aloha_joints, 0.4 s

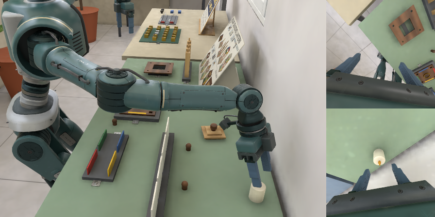R joints 85 60 -89 53 -104 71 -135, 561 -603 85, 23 -27 -94, 76 65 0, 62. L joints 122 78 -103 122 -75 102 -116, 342 336 216, 0 0 -100, 33 -94 0, 110. Torso joints 404. Base. Camera 175 -1115 621, 21 84 -51, 97 -23 1
[2.123, 1.369, -1.801, 2.136, -1.306, 1.776, -2.018, 1.00, 1.479, 1.053, -1.556, 0.923, -1.822, 1.231, -2.358, 0.56, 0.404, 0.000, 0.000, 0.000]

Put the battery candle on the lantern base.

[2.123, 1.370, -1.800, 2.136, -1.306, 1.776, -2.018, 1.00, 1.381, 1.025, -1.563, 0.882, -1.810, 1.130, -2.346, 0.56, 0.404, 0.000, 0.000, 0.000]
